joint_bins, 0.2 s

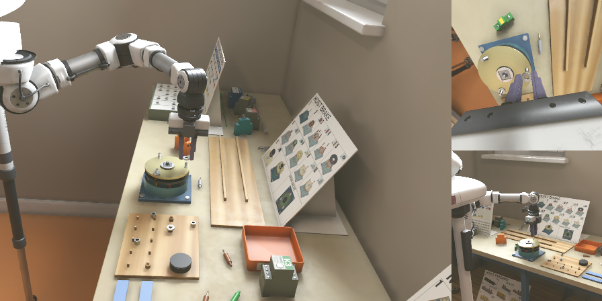R joints -38 106 88 99 74 89 30, 737 -111 122, 0 0 -100, 100 -2 0, 20. Torso joints 607. Base. Camera 692 -1167 684, 13 88 -45, 99 -9 11

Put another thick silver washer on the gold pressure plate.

127 127 129 129 129 127 128 42 128 128 128 128
